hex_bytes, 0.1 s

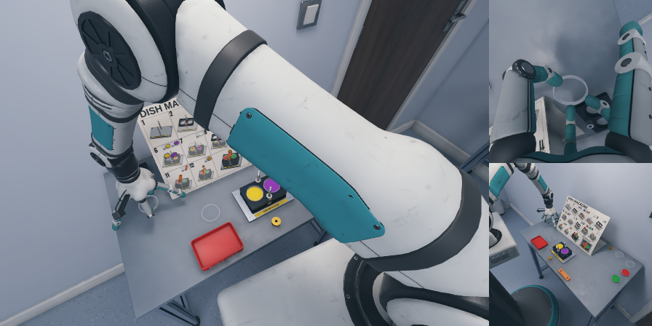R -300 650 359, 0 100 0, -51 0 86, 50, tips 0 -33 135, 102 -33 138, 20 27 135, -19 27 135, -103 -33 136. Base. Camera 687, 0 78 62, 100 0 0

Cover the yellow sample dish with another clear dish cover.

8087FE79F800800800C75800800800800800800800800800800800800800800800800800800
